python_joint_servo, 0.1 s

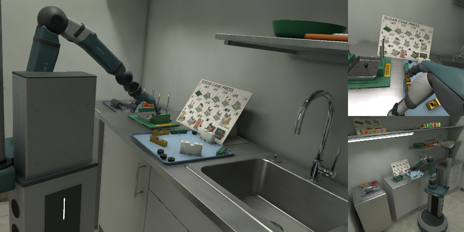R joints 100 4 125 7 41, 1 -512 1023, 35 -31 -89, -66 -75 0, 96, tips 15 -12 123, 21 106 124, 4 107 125. Torso joints 571. Base. Camera -958 468 1371, 60 -76 -25, -76 -64 12
arm.servo_j([1.747, 0.063, 2.176, 0.115, 0.713])
arm.gripper.move(0.096)
arm.move_thumb(0.015, -0.012, 0.123)
arm.move_index(0.021, 0.106, 0.124)
arm.move_middle(0.004, 0.107, 0.125)
torso.move(0.571)
base.move(0.000, 0.000, 0.000)

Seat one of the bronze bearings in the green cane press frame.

arm.move_thumb(0.016, -0.012, 0.123)
arm.move_index(0.021, 0.105, 0.124)
arm.move_middle(0.005, 0.106, 0.125)
base.move(0.013, 0.000, -0.038)
